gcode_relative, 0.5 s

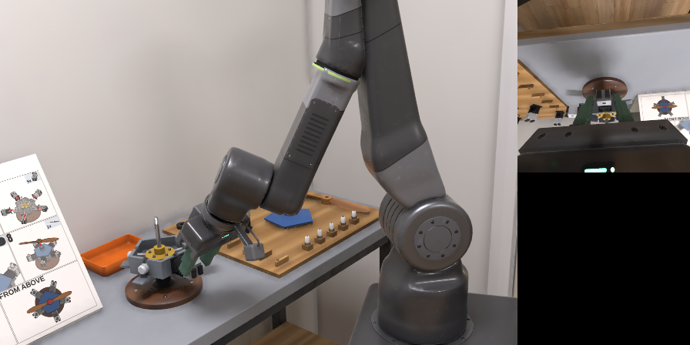R 435 64 906, 52 -24 -82, 42 91 0, 37. Base. Camera -27 988 1424, 32 -89 -33, -94 -32 -6

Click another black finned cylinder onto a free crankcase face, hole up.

G91 G1 X-23.2 Y-33.2 Z39.1 A4.8 B9.6 C-7.2 S40.4
